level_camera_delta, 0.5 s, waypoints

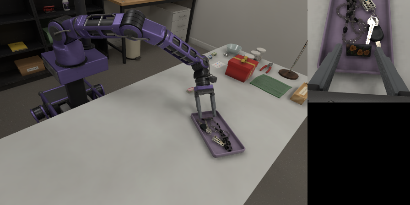R 286 589 637, 17 72 -68, -97 0 -24, 60. Camera 1370, 4 64 77, 100 -6 0

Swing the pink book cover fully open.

R489452567533492514503
